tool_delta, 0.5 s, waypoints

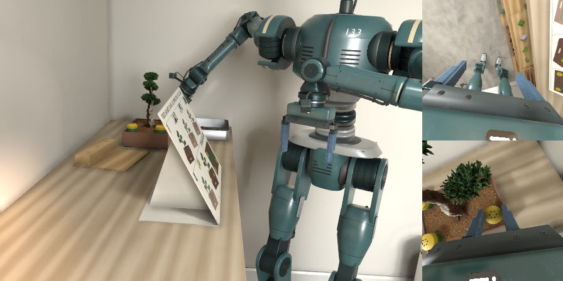R -167 360 1708, -60 79 13, 21 0 98, 38. L 258 298 1022, 0 100 0, -81 0 59, 110. Base. Camera 1317, 1 26 96, 100 -5 0

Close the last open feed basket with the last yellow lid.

R494500508500500500515 L500500500
